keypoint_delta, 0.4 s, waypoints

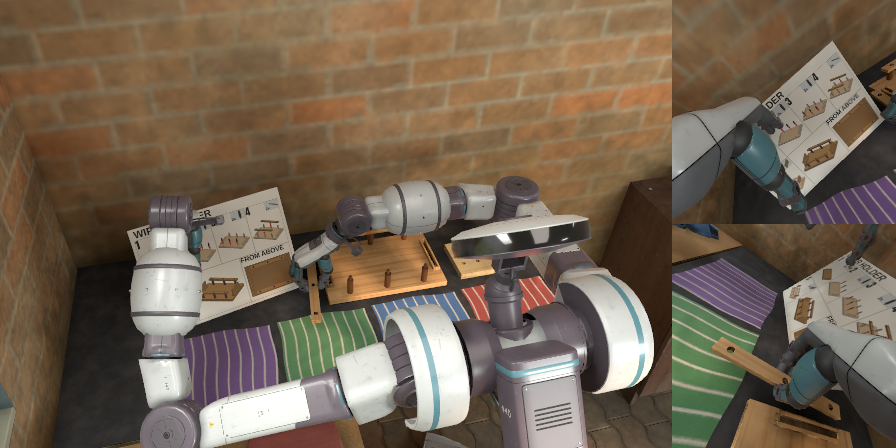R -77 1204 1202, 0 100 0, -100 0 -9, 21, tips 21 35 153, 30 76 154, 6 77 154. L -364 1015 1123, 0 100 0, 22 0 -97, 119, tips 21 14 152, 30 -130 154, 6 -130 154. Base. Camera 1261, -1 63 77, 100 1 0

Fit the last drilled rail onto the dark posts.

R517437500483501497513501504t501515496i500491497m500495498 L500500500
